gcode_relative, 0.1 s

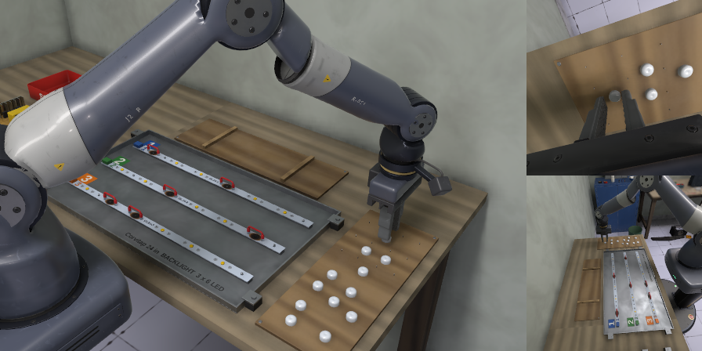R 556 -315 29, 1 0 -100, -100 1 -1, 24. Base. Camera -195 -599 640, 67 50 -55, 60 -80 1

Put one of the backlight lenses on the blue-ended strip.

G91 G1 X0.1 Y0.3 Z-3.4
